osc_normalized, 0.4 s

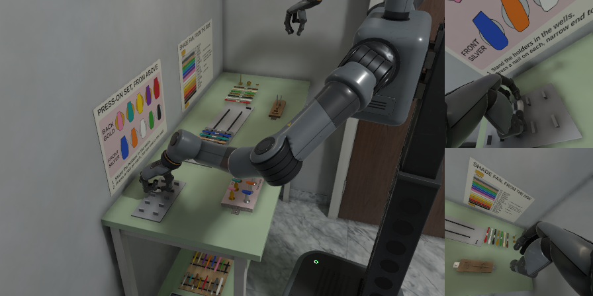R 437 -423 353, -1 0 -100, 97 -25 0, 22, tips 17 28 124, 25 66 125, 6 66 124, -13 40 66. L 613 353 16, -1 0 -100, -93 -37 1, 11, tips 17 -27 107, 26 -64 109, 6 -44 71, -13 -40 63. Base. Camera -5 1107 790, 38 -75 -54, -89 -45 0

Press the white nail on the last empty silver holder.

[0.000, 0.000, 0.000, 0.000, 0.000, 0.000, 0.54, 0.000, 0.000, 0.000, 0.000, 0.000, 0.000, 0.000, 0.000, 0.000, 0.000, 0.000, 0.000, -0.002, 0.003, 0.068, 0.000, 0.000, 0.000, 0.83, 0.000, 0.000, 0.000, 0.000, 0.000, 0.000, 0.000, 0.000, 0.000, 0.000, 0.000, 0.000, 0.000, 0.000, 0.000]
